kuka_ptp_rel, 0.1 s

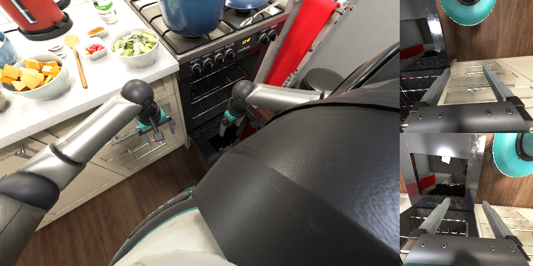R joints -12 57 -19 111 47 -76 29, 248 -314 396, 0 0 -100, 0 100 0, 80. L joints 48 11 -75 94 50 -96 74, 336 -43 469, 0 0 -100, 0 100 0, 80. Torso joints 205. Head -33 63. Camera 63 -35 961, 38 -25 -89, -55 -84 0

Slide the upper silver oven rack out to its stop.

R: PTP_REL {A1 -0.05, A2 -0.06, A3 0.06, A4 0.01, A5 -0.05, A6 -0.02, A7 -0.03}
L: PTP_REL {A1 -0.06, A2 0.01, A3 0.03, A4 0.03, A5 -0.05, A6 -0.02, A7 -0.01}
SET_torso({t1 -8.5})
